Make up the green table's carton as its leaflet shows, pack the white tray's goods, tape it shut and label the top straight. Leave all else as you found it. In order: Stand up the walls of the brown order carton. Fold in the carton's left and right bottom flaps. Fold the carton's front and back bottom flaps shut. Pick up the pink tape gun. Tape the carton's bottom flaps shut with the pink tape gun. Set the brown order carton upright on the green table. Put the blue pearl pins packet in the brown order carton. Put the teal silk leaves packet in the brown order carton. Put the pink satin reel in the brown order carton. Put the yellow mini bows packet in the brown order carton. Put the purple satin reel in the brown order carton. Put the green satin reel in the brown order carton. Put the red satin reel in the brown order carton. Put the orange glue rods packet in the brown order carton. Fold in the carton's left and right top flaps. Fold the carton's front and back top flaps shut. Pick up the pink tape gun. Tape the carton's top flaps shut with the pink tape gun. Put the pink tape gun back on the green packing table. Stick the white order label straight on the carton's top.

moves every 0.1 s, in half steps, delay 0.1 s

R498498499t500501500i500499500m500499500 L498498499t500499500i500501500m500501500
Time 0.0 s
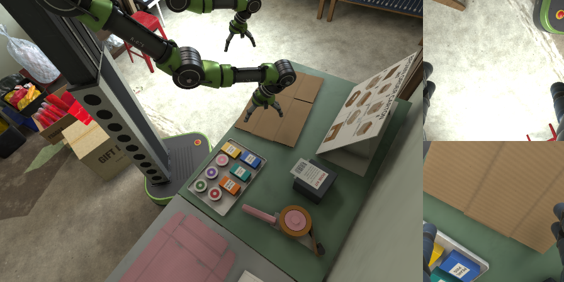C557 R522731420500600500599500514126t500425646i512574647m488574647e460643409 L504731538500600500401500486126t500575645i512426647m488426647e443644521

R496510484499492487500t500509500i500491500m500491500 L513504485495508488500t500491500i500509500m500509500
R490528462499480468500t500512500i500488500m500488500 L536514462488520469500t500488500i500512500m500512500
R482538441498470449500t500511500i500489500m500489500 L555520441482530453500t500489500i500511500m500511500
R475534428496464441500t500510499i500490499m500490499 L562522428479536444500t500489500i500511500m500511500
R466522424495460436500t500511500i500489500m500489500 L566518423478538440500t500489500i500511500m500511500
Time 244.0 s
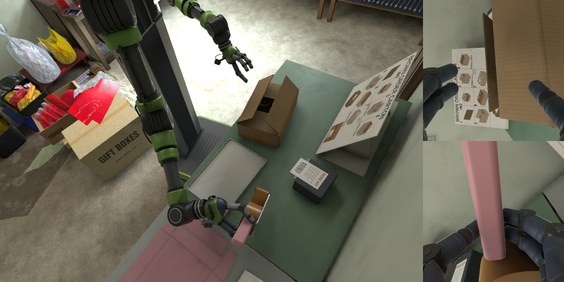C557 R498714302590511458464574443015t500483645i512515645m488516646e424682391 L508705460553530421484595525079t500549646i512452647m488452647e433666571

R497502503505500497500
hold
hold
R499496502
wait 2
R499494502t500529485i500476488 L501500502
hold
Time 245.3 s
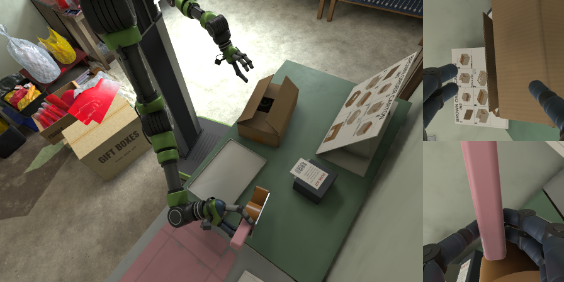C557 R498715303590511458465576445015t500483644i512515645m488516646e424682392 L509705460553530421484595525079t500549646i512452647m488452647e433666572

L498498508 B488530497
B484541495
B481549494
B479555493
R499498502502500499500 B478558493
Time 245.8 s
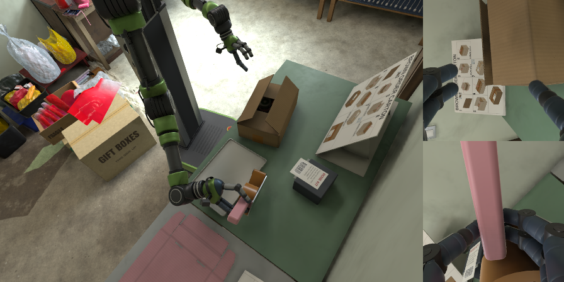C557 R497714327589511456464575445015t500483644i512515645m488516646e425682417 L510705484552530420484595525079t500549646i512452647m488452647e436666596

B477558493
B478555494
R498496499 B481549494
B484541495
B488531496
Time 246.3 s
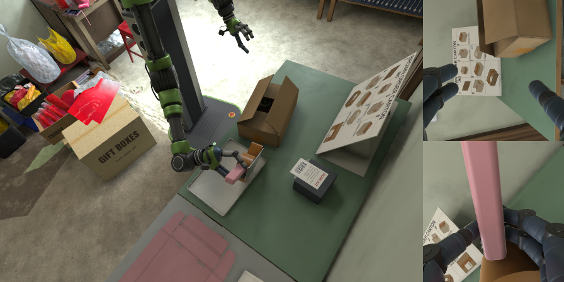C557 R496713355588511454463576446015t500483644i512515645m488516646e427682446 L514705513550530418485596526079t500549646i512452647m488452647e443666626

B493519498
hold
hold
hold
hold
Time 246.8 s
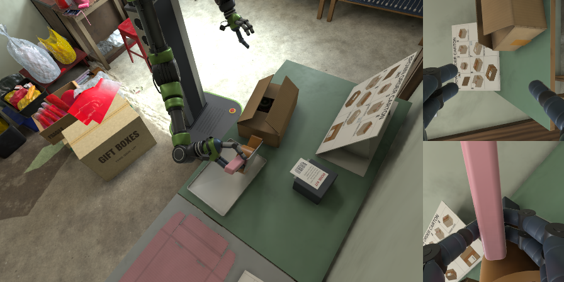C557 R496714359588511454463576447015t500483644i512515645m488516646e427682451 L514705516549530418485595526079t500549646i512452647m488452647e444666631

hold
hold
hold
hold
hold
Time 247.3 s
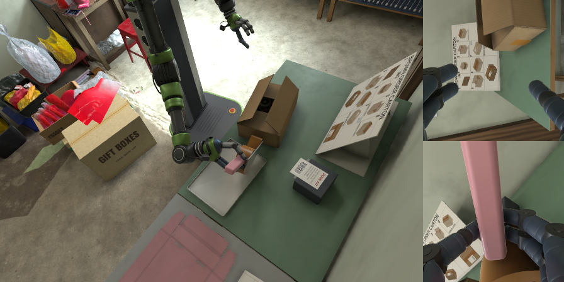C557 R496714359588511454463576446015t500483644i512515645m488516646e427682451 L514705517549530418485595526079t500549646i512452647m488452647e444666631

L514506458494490521500
L530510417490482543500
L546512384487474559500
L551512373489474568500
L552512369494474571500
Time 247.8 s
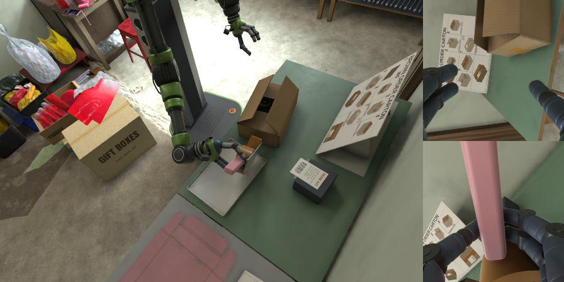C557 R496714359588511454463576447015t500483644i512515645m488516646e427682451 L520707501550539423456588517080t500549646i512452647m488452647e454679614

L552508369497478574500
L552502371503480576500
L554498372507482577500
L555492372513484577500
L558486371517486578500
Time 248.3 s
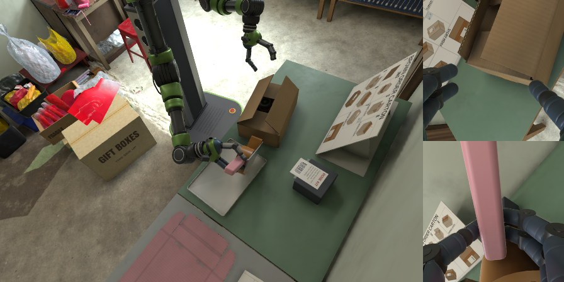C557 R496714359588511454463576447015t500483644i512515645m488516646e427682451 L530710473533564431415553508080t500549646i512452647m488452647e477688577

L558476371521484579500
L553470380520484576500
L537472415516488554500
hold
L505490489503498511500
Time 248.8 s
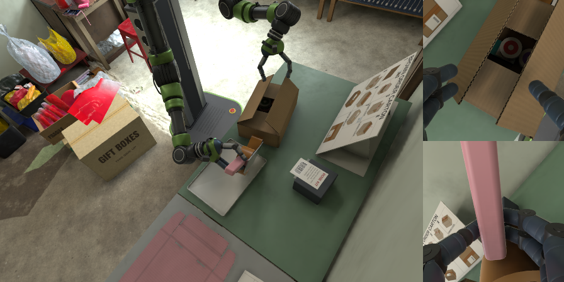C557 R496715359588511454463576447015t500483644i512515645m488516646e427682451 L539706452506582443400509503080t500549646i512452647m488452647e500679549

hold
hold
hold
L499514502t500498500i500501500m500502500
L498526501t500493500i500505500m500505500
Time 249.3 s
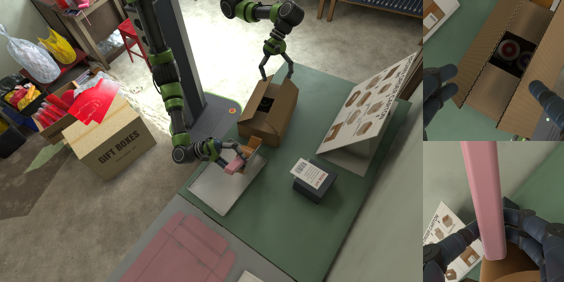C557 R496714359588511454463576447015t500483644i512515645m488516646e427682451 L539706451505582443400508503079t500549646i512452647m488452647e501678548

L497538503t500496500i500502500m500503500
L496540505t500489499i500508499m500509499
L496540505499502498500t500501500i500500499m500499500
R499496504 L497540503t500502500i500500499m500499500
R498498506499498498500 L497542503t500505500i500498500
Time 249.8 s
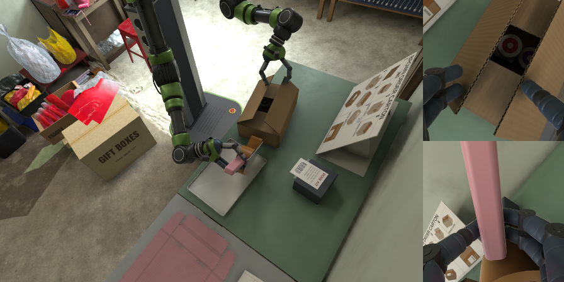C557 R496714359588511454463576447015t500483644i512515645m488516646e427682451 L539714451505582443400509504070t500543645i512457646m488456646e500679550

R499500510495496496500 L497544503t500502500i500500501m500501500
R499502512493496494500 L496546505
R500502515493496494500 L496546505i500501500m500501500
R500502515493496494500 L496548505t500493500i500505500m500505500
R500502515493494494500 L496546505t500492499i500506499m500506500
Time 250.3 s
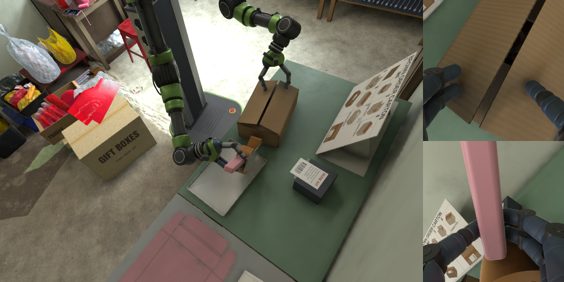C557 R496715361590506456467575442015t500483644i512515645m488516646e427681449 L538722451505581442400509504070t500544645i512458647m488456646e499680550

L498538506t500491499i500506499m500507500
L499524504502502499500t500492499i500505499m500509500
Lt500492500i500504500
L501516504t500495500i500501500m500507500
Lt500498501i500498501m500505501
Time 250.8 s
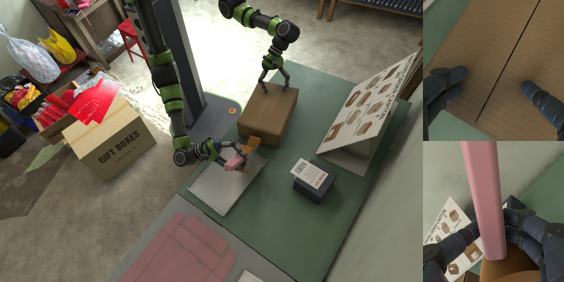C557 R496715362591503458469574440015t500483644i512515645m488516646e428680447 L538725451504581442401509505061t500539644i512465646m488458646e499680550

Lt500499501i500497501m500504501
Lt500500501i500497501m500503501
Lt500500501i500497500m500501500
R501500502 Lt500501501
Li500498500
hold
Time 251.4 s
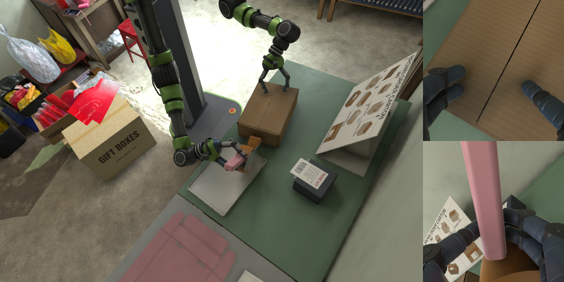C557 R496716362591503458469574440015t500483644i512515645m488516646e428680447 L538725451504581442400509505063t500541645i512460647m488459646e499680550

Li500499500m500500501
hold
Lt500501501
Li500499500
R501498504500502500500 Lm500499500
R504496509501504498500
R503496511506504495500
R504496509513502491500
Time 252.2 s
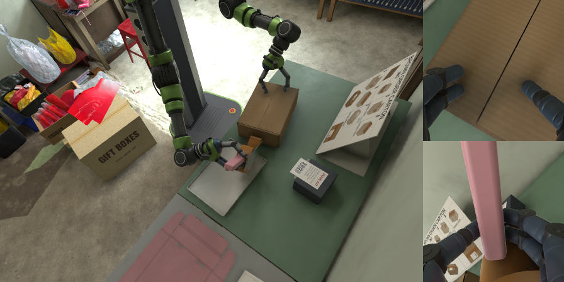C557 R496716363590503457469574440015t500483644i512515645m488516646e428681449 L538725451504581442400508505064t500541645i512459647m488459646e500680550

R502498507519502491500
R502498507519500491500
R504498509517500492500i500477489m500472485
R504496509517500492500
R505498512514500494500
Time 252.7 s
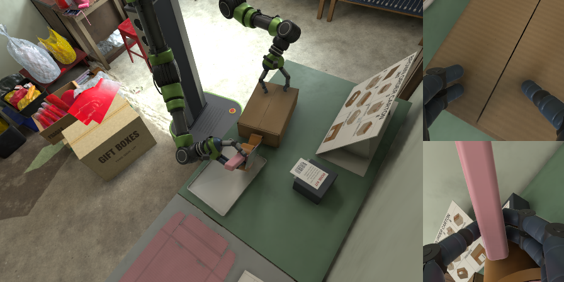C557 R497716364590502456473581449015t500484644i512515645m488518646e428681451 L538725451504582442400508505064t500540645i512459647m488459646e500680550

Rt500527487m500469484
R504494509
R504482509502500499500
R505470512500500500500
R505464512
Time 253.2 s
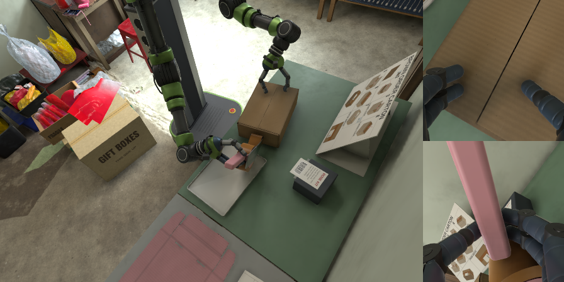C557 R497714364590502456474583451016t500484644i512515645m488519646e427683454 L538725451504582442400508505064t500540645i512459647m488459646e500680550

R505460512500498500500
R505460512500498500500
R505460512498498501500
R506460514495500503500
R508462517488500505500
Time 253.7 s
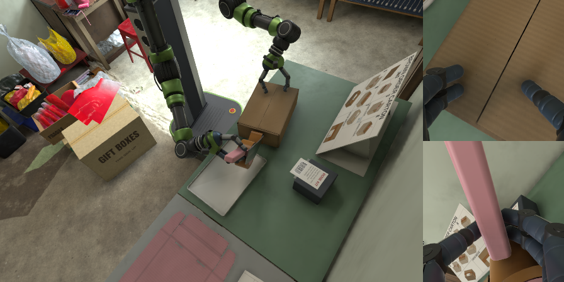C557 R498707366590502456472581448016t500484644i512515645m488519647e426684459 L538725451504582442400508505064t500540645i512459647m488459646e500680550

R510462517481500509500
R509464519471498513500
R508464521466498515500
R508464521464500517500
R508466521463500519500
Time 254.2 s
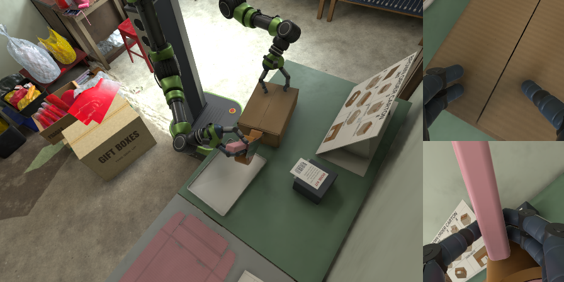C557 R499700369590502456466567434015t500484644i512516645m488518646e426685463 L538725451504581442400508505064t500540645i512459647m488459646e500680550

R510466524464500517500
R513460529466500515500
R517456536469500514500
R519456541471500515500
R521456543471498515500
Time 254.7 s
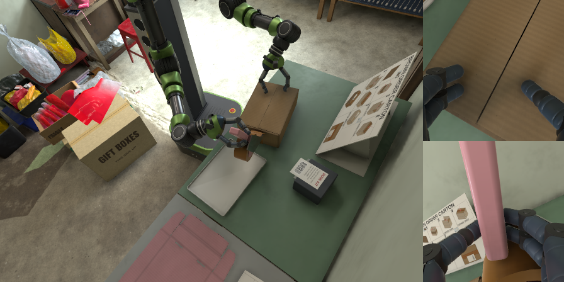C557 R502692374589502455459545421015t500484644i512516645m488517646e425687470 L538725451504581442400508505064t500540645i512459647m488459646e500680550

R520458545471498515500
R520458545469500514500
R522460548469500514500
R524462548469500514500
R523464550471500515500
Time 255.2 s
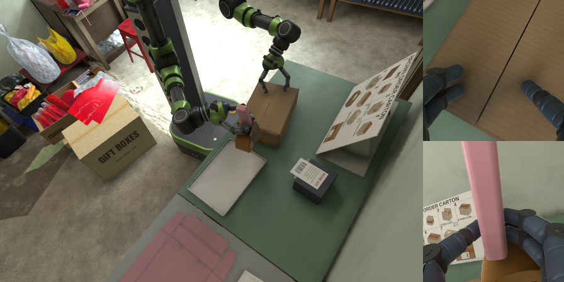C557 R506684383589502454455522413015t500484644i512516645m488516646e423687477 L538725451504581442400508505064t500540645i512459647m488459646e500680550

R525470551471500515500
R524478553469500514500
R526484555469498514500
R525490557469498514500
R527492558469500514500
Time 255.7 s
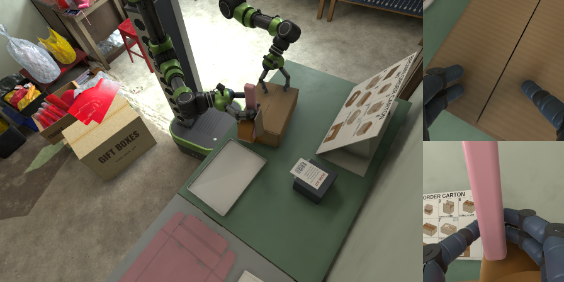C557 R512680394589502454454499411015t500483645i512516645m488516646e421688484 L538725451504581442400508505064t500540645i512459647m488459646e500680550

R527496560468500516500
R527498558468500516500
R527500558468498516500
R525504557471498515500
R525508557473500513500
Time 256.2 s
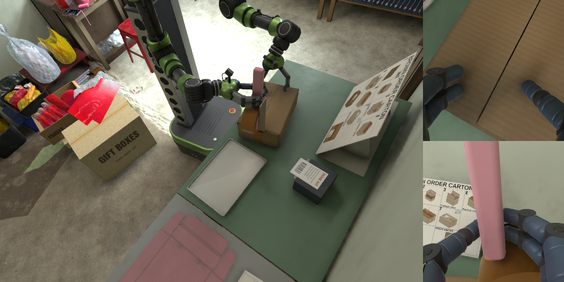C557 R518680405589502454456475414015t500483645i512516645m488516646e417687490 L538725451504581442400508505064t500540645i512459647m488459646e500680550

R525512557478500510500
R526516555
R520516545493500504500
R512512531
R510506524
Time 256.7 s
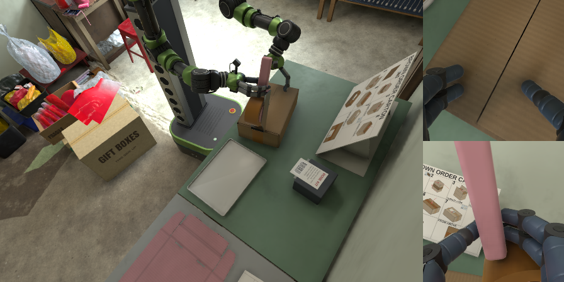C557 R523682415588501453457462418015t500483645i512515645m488517646e413687494 L538725451504581442400508505064t500540645i512459647m488459646e500679550

R513504529500498500500
R519502541
R522502548500500500500
R522502552
R522504552500500500500 Lt500502500
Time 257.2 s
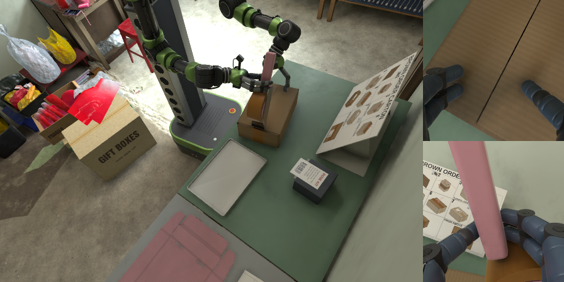C557 R526683422589501454458459419016t500483645i512515645m488517646e409686495 L538725451503581442400508505064t500540645i512459647m488459646e500679550

R519504543
hold
hold
hold
R501502502
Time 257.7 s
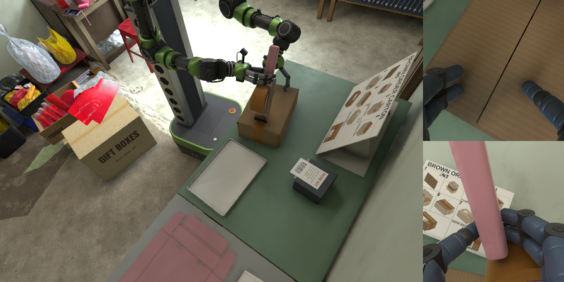C557 R529683429589501454458458419016t500483645i512515645m488517646e407686496 L538725451504581442400508505065t500541645i512459647m488459646e500679550

hold
L501512504502498499500
L512488503508488502500t500502501i500499500
L525462501515476506500t500503501i500498500m500498501
L533444495518468511500t500503501i500497500m500497501
L536436490519462514500t500502500
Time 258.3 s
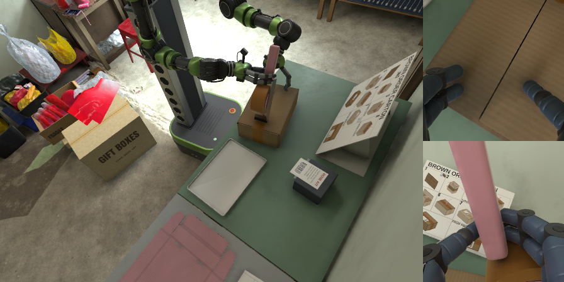C557 R529683429589501454458458419016t500483645i512515645m488517646e407686496 L541722452506584447400506497068t500543645i512458647m488458647e501679548

L534444489520460516500m500499500
L535446487520460516500
L535448485520460516500
R501502504t500529485 L538446484520460516500
R508504521502500501500 L538442484520460516500
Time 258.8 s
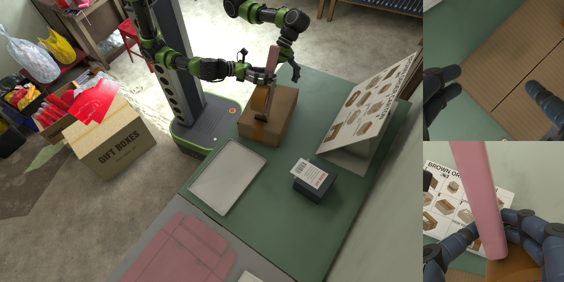C557 R529683429589501454458458419016t500483645i512515645m488517646e407686496 L548711449509592462405497470071t500545645i512456647m488456647e507673541

R519506541499498502500 L540438484520460516500
R525510557498498501500 L542434485520460516500
R527510564496498501500 L544432484520460516500
R529512567495496503500 L544432484520460516500
R529512567495496503500 L544432484520460516500
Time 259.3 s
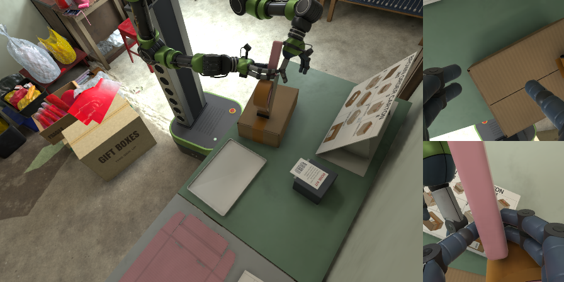C557 R534684437589501454460455421016t500483645i512514645m488517646e404686494 L557698446507597479418493443071t500545645i512456647m488456647e515664532

R531512567 L540434484520460516500
R531510567498498501500 L539436486520460516500
R530510569 L537438488520458516500
R530508569500500500500 L534440491518460516500
R530508569500500500500 L524456495514472510500
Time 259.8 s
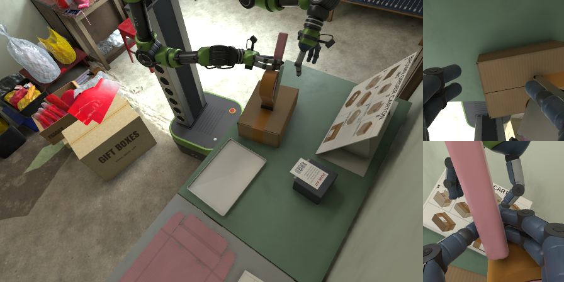C557 R540686450590500456462450422016t500483645i512514645m488518646e403686490 L565686442499600494439495421071t500545645i512456647m488456647e524651523

R530508569
R530506569502500501500 L504490501
R530506571502498501500 L499496502500498500500
R530504571i500479490
R530504569
